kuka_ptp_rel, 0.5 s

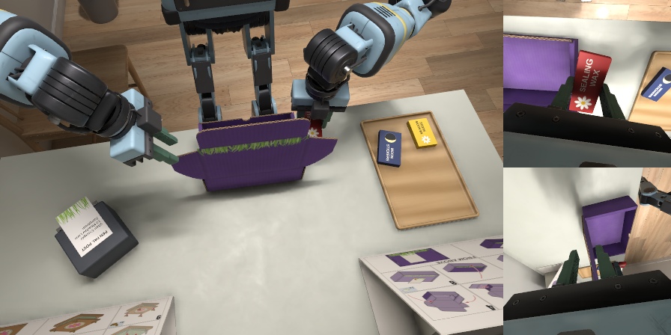R joints 92 43 -85 91 102 -72 -44, 503 -159 232, 0 42 -91, -100 1 0, 30. L joints 59 31 -60 104 58 -103 50, 421 146 120, 1 -1 -100, 19 98 -1, 44. Torso joints 511. Base. Camera 820 -48 784, -42 5 -91, 16 99 -2

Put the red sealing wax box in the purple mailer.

L: PTP_REL {A1 6.12, A2 -19.23, A3 -8.03, A4 -13.59, A5 -1.82, A6 0.88, A7 14.13}
L: GRIP(41.3)
